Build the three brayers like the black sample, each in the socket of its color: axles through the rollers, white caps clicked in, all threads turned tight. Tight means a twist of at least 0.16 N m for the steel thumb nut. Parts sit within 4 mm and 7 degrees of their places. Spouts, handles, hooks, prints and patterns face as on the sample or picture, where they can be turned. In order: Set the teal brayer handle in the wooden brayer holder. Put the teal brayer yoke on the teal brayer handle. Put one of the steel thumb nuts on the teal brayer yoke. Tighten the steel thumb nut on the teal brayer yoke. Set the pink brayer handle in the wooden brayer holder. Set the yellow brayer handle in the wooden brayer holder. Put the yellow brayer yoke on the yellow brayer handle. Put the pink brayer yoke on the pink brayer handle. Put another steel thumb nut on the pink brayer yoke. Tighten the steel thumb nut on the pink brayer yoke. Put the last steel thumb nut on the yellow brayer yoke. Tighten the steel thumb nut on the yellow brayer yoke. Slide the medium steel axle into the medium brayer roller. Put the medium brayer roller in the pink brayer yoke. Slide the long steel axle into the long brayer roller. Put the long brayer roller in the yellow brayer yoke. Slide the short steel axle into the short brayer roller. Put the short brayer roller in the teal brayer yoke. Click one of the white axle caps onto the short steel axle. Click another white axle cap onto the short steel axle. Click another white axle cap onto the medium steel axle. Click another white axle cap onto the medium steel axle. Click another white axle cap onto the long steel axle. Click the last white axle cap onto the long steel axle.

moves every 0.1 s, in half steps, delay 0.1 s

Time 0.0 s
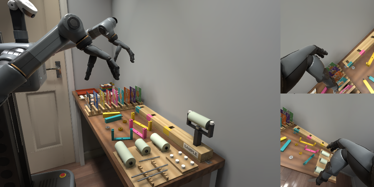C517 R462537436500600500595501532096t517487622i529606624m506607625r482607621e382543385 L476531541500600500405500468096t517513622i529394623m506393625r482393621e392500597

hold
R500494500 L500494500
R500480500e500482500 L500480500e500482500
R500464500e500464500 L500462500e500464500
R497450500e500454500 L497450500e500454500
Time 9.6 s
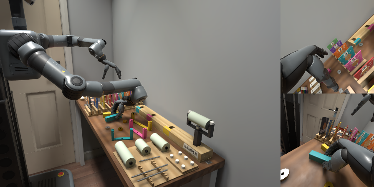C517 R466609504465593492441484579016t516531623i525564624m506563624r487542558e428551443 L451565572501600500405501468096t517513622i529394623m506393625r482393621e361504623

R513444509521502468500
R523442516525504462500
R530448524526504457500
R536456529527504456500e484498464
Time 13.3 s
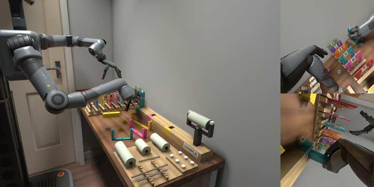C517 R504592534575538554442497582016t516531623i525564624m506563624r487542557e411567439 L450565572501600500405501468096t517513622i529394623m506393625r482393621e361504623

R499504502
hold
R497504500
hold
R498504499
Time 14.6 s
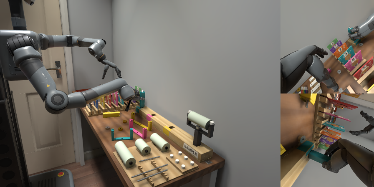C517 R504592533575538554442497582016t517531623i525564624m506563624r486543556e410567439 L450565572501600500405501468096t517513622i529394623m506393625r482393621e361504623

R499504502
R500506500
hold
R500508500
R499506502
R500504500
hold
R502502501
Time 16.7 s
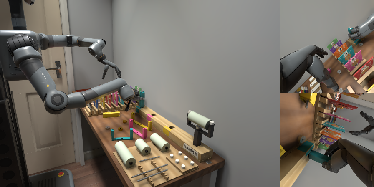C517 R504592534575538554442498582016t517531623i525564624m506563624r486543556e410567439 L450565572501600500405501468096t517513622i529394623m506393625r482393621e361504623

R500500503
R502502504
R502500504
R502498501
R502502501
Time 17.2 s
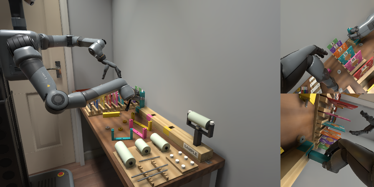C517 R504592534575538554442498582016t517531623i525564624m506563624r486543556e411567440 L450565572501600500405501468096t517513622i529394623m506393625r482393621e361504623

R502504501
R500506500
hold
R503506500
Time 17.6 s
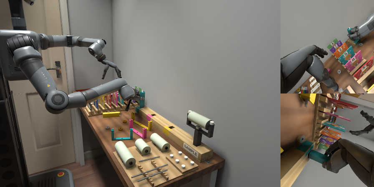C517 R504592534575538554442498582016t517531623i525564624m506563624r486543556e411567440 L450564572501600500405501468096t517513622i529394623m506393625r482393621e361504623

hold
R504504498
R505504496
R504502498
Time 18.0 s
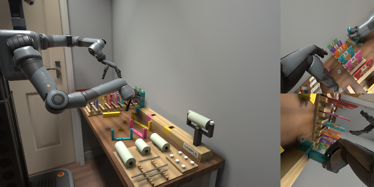C517 R504592534575538554442497582016t517531623i525564624m506563624r486543556e411567440 L450565572501600500405501468096t517513622i529394623m506393625r482393621e361504623

R504500495
R504502495
R501502496
R498500496t503527489i499486496m500489496
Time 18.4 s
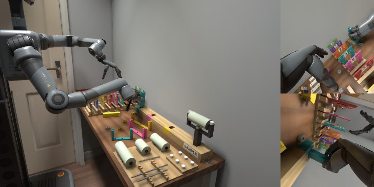C517 R505592533575538554442497582016t518531623i525564624m506563624r486543556e411567439 L450565572501600500405501468096t517513622i529394623m506393625r482393621e361504623

hold
R500504500
R502506501
hold
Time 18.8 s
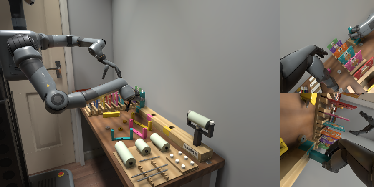C517 R504592533575538554442497582016t517531623i525564625m506563624r486543556e410567439 L450565572501600500405501468096t517513622i529394623m506393625r482393621e361504623

R499506502
R499508502
hold
hold
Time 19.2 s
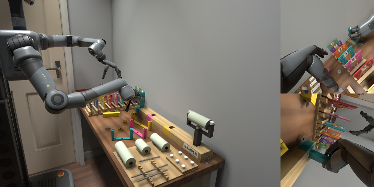C517 R504592533575537554442497582016t517531623i525564625m506563624r486543556e410567439 L450564572501600500405501468096t517513622i529394623m506393625r482393621e361504623

R500510500
hold
R497506500
hold
R500506500
R500508500
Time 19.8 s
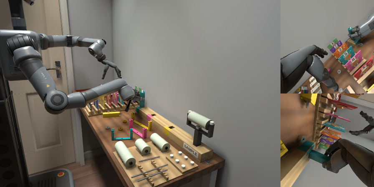C517 R504592533575537554442497582016t517531623i525564625m506563624r486543556e410567439 L450565572501600500405501468096t517513622i529394623m506393625r482393621e361504623

hold
hold
hold
R496504502
R494504501
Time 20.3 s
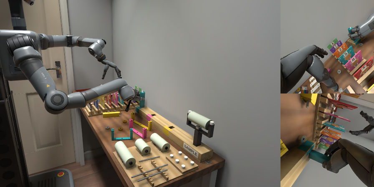C517 R504592533575537554442497582016t517531623i525564625m506563624r486543556e410567439 L450565572501600500405501468096t517513622i529394623m506393625r482393621e361504623

R494504501
R496502502
R498502503
hold
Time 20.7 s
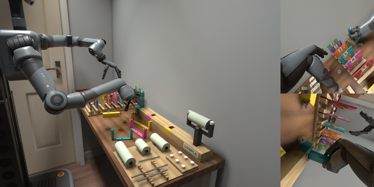C517 R503592533575538554442498582016t517531623i525564625m506563624r486543556e410567439 L450565572501600500405501468096t517513622i529394623m506393625r482393621e361504623

R499500504
R499502504
R499504502
R497506500
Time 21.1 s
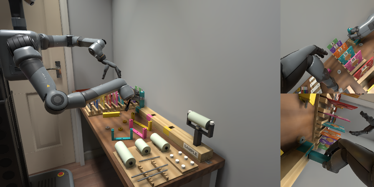C517 R503592534575538554442498582016t516531623i525564625m506564624r486543556e410567439 L450565572501600500405501468096t517513622i529394623m506393625r482393621e361504623

R500506500
R500508500
R500506500
R500504503
hold
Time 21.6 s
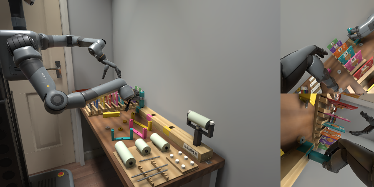C517 R503592534575537554442498582016t516531623i525564625m506564624r486543556e410567439 L450565572501600500405501468096t517513622i529394623m506393625r482393621e361504623

R502502501
R503500502
R505502504
R505502504
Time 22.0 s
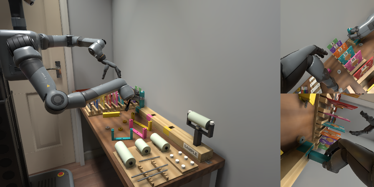C517 R504592534575538554442498582016t516531623i525564625m506564625r486543556e411567440 L450565572501600500405501468096t517513622i529394623m506393625r482393621e361504623

R504500501
R502502501
R503500500
R503498500
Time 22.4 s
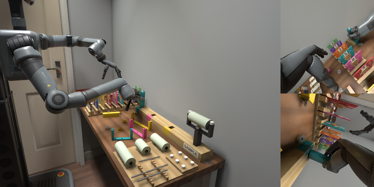C517 R504591534575538554442498582016t516531623i525564625m506564625r486543556e411567440 L450565572501600500405501468096t517513622i529394623m506393625r482393621e361504623

R503500500
R501504498
R500506500
R500508500
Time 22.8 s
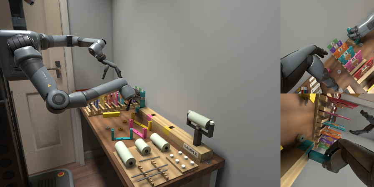C517 R505592534575538554442498582016t517531623i525564625m506564625r486543556e411567440 L450565572501600500405501468096t517513622i529394623m506393625r482393621e361504623

R500508500
R500510497
R501508498
R502504497
R502506497
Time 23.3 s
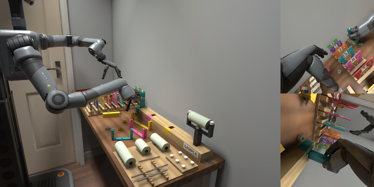C517 R505592534575537554442497582016t516531623i525564625m506564625r486543556e411567440 L450565572501600500405501468096t517513622i529394623m506393625r482393621e361504623

R502504494t504526490i499485495m500487494
R502502494
R502504494
R504502495
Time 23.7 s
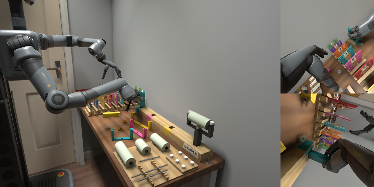C517 R505592533575538554442497582016t517531623i525564625m506563624r486543556e411567440 L450565572501600500405501468096t517513622i529394623m506393625r482393621e361504623

R502502494
hold
R501506498
R502506501
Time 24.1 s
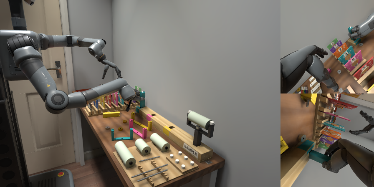C517 R505592533575538554442497582016t517531623i525564625m506563624r486543556e411567440 L450565572501600500405501468096t517513622i529394623m506393625r482393621e361504623

R500506500
R501506498
R502504497
R501504496
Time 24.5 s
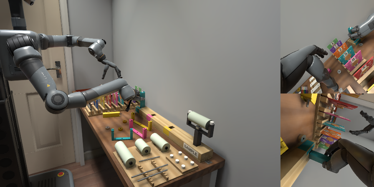C517 R505592533575537554442497582016t517531623i525564625m506563624r486543556e411567439 L450565572501600500405501468096t517513622i529394623m506393625r482393621e361504623

R500504497
R500500497
R500502497
R498502499
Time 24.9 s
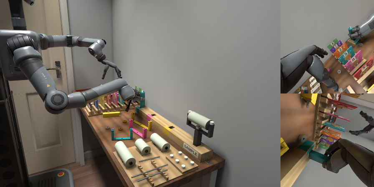C517 R504592532575538554442497582016t517531623i525564625m506563624r486543556e410567439 L450565572501600500405501468096t517513622i529394623m506393625r482393621e361504623

R496498499
R494500501
R499504502
R502506501
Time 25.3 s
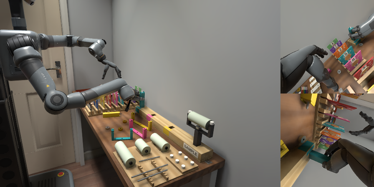C517 R504592532575538554442498582016t517531623i525564625m506563624r486543556e410567439 L451565572501600500405501468096t517513622i529394623m506393625r482393621e361504623

R500506500
R498504499 L500500500
R498506499
R500508500
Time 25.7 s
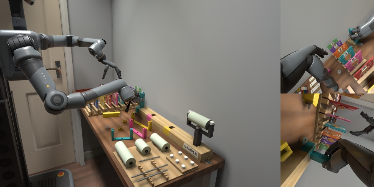C517 R504593532575538554442498582016t517531623i525564625m506563624r486543556e410567439 L451565572501600500405501468096t517513622i529394623m506393625r482393621e361504623

R500508500
R500506500
R500508500
R500508500m500489496
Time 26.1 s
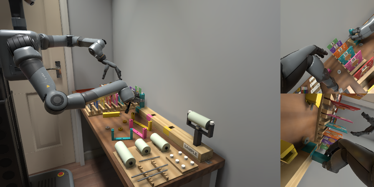C517 R504595532575538554442498582016t517531623i525564625m506563624r486543556e409568440 L451565572501600500405501468096t517513622i529394623m506393625r482393621e361504623

R500508500
R500506500
R498506499
R498508499
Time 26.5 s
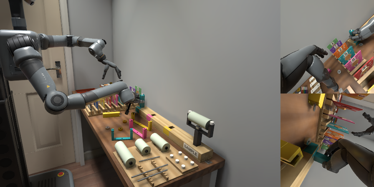C517 R504597533575538554442498582016t517531623i525564625m506563624r486543556e409568440 L451565572501600500405501468096t517513622i529394623m506393625r482393621e361504623

R500508500
R500508500
R500508500
R498508499
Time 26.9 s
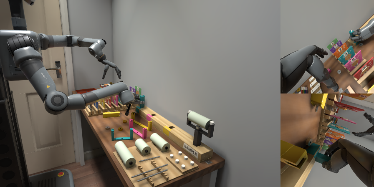C517 R504598533575538554442498582016t517531623i525564625m506563624r486543556e409568441 L451565572501600500405501468096t517513622i529394623m506393625r482393621e361504623

R498506499
R498506499
R500508500501500498500
R500508500
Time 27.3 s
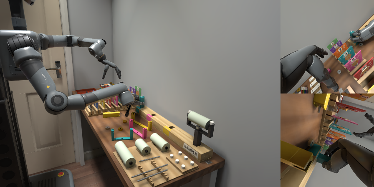C517 R504600533575538554442498582016t517531623i525564625m506563624r486543556e409569441 L451565572501600500405501468096t517513622i529394623m506393625r482393621e361504623

R500508500
R500508497500498500500
R500508497
R501510498
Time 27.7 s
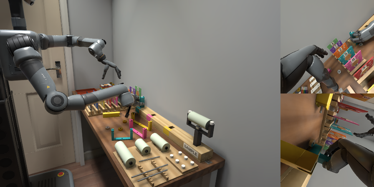C517 R504600533575536555442497581016t516531623i525564625m506564624r486543556e409569442 L450565572501600500405501468096t517513622i529394623m506393625r482393621e361504623

R500510500
hold
R500510497500500503500m500487494
hold
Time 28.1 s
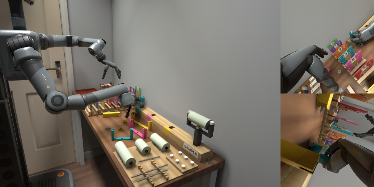C517 R504600533575536555442497581016t516531623i525564625m506564625r486543556e409569442 L450565572501600500405501468096t517513622i529394623m506393625r482393621e361504623

R502502501500500500500
hold
hold
hold
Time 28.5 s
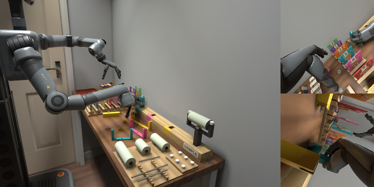C517 R504600533575536555442496581016t516531623i525564625m506564624r486543556e409569442 L451565572501600500405501468096t517513622i529394623m506393625r482393621e361504623

hold
R501502498t505524491i499486495m500488495
Rt502512497i500493498m500494498
Rt499500500i500501500m500500501
Rt500499500m500501500
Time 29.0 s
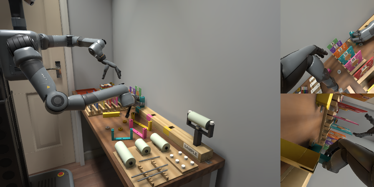C517 R504600533575536555442496581018t516530623i525564625m506564625r486543556e409569442 L450565572501600500405501468096t517513622i529394623m506393625r482393621e361504623

Rt500499500i500502500m500502500
Rt500499500i500502500m500502499
Rt500497500i500503500m500503500
Rt501491500i501508500m500508500r500498504
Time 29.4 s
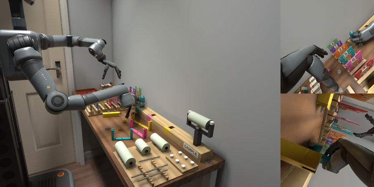C517 R504601533575536555442497581022t516528623i525567625m506567625r486543556e409569442 L451565572501600500405501468096t517513622i529394623m506393625r482393621e361504623

Rt501492500i501506500r500497506
Rm500504500r500498507
Rr500499506
Rr500500505
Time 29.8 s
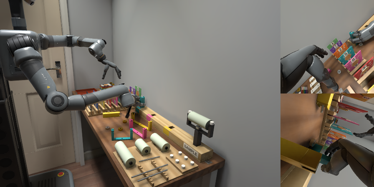C517 R504601533575536555442497581036t517521623i526573625m506573625r487541563e409569442 L451565572501600500405501468096t517513622i529394623m506393625r482393621e361504623

hold
hold
R495496496t500498500i500502500m500502500
R490490493
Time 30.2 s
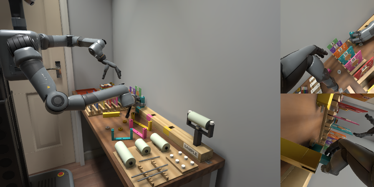C517 R504600532575536555442497581037t517520623i526573625m506573625r487541566e409569442 L451565572501600500405501468096t517513622i529394623m506393625r482393621e361504623

R484482488
R477474481
R474468468494494501500
R473466453488488503500
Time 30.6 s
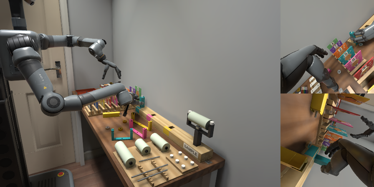C517 R499595528574537556440498580040t517519623i526575625m506575625r487541566e406569435 L451565572501600500405501468096t517513622i529394623m506393625r482393621e361504623

R472468430481482506500
R469472413475476507500
R465480402471470506500
R465486398468468506500
